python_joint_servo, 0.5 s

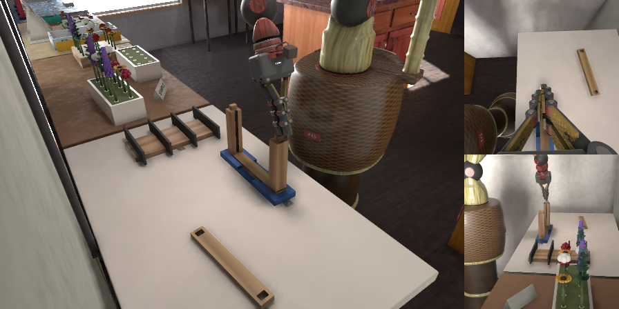R joints 6 24 -9 139 54 31 53, 475 71 218, 14 40 -91, 95 -30 2, 0. Torso joints 302. Base. Camera 1081 458 628, -60 -57 -56, -66 75 -4
arm.servo_j([0.098, 0.418, -0.154, 2.424, 0.937, 0.535, 0.934])
arm.gripper.move(0.000)
torso.move(0.302)
base.move(0.000, 0.000, 0.000)

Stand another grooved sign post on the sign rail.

arm.servo_j([0.097, 0.456, -0.131, 2.421, 1.001, 0.520, 0.862])
torso.move(0.301)
